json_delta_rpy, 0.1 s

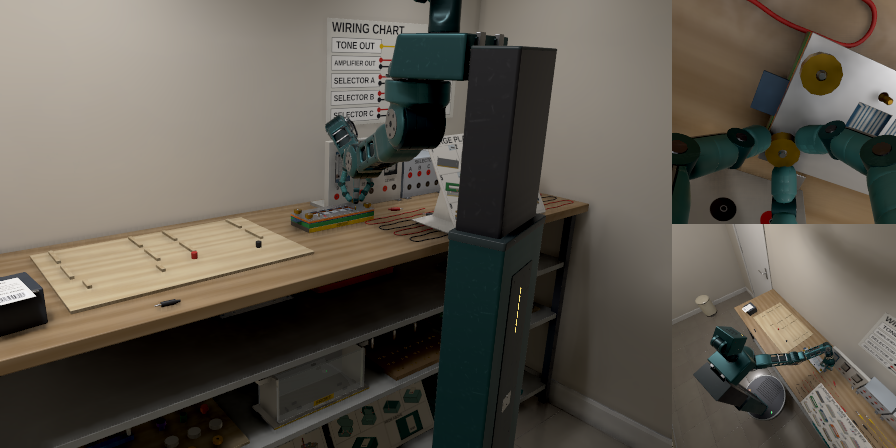R 506 -415 57, 0 0 -100, 40 92 0, 22, tips 0 -19 150, 16 9 150, -18 11 151. Base. Camera -476 1026 503, 57 -77 -29, -80 -60 2

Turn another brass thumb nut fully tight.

{"arm": {"grip": 0.22, "thumb": {"thumb_x": 0.0, "thumb_y": -4.3, "thumb_z": 1.0}, "index": {"index_x": 5.3, "index_y": 3.2, "index_z": 1.0}, "middle": {"middle_x": -3.4, "middle_y": 2.2, "middle_z": 1.1}}}
